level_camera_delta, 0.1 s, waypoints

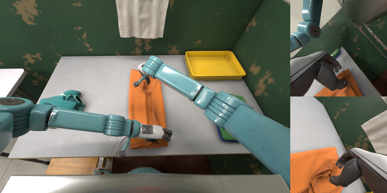R 6 530 475, 16 98 12, -41 -4 91, 37, tips 15 21 125, 21 73 125, 4 73 126. L 69 558 152, 40 92 0, -92 40 -5, 37, tips 15 -21 124, 21 -73 125, 4 -73 125. Base. Head 0 56. Camera 593, 0 83 56, 100 0 0

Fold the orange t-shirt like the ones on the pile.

R518497499499503504499t500500500i500500500m500500500 L503501501499496517501t500501500i500500500m500500500 B500500500 E500498
